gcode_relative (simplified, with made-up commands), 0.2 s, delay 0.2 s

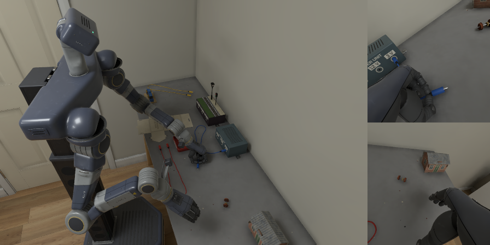R 378 -283 125, 3 27 -96, 90 -42 -9, 96, tips 15 -12 123, 21 106 124, 4 106 125, -13 107 122, -28 104 102. L 477 31 -5, -2 -25 -97, -100 8 0, 0, tips 18 -37 105, 19 -53 107, 7 -43 65, -10 -41 58, -22 -40 53. Base. Camera 355 -824 1020, 4 76 -65, 100 -7 -1

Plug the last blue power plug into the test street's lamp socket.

T2 G91 G1 X-1.8 Y13.3 Z18.4 A0.2 B0.4 C4.5 S0.2
T2 M100 (thumb) 0.0 3.5 2.3
T2 M100 (index) -0.4 -2.8 2.4
T2 M100 (middle) 0.0 -0.5 -1.0
T2 M100 (little) -0.3 -0.9 -0.6
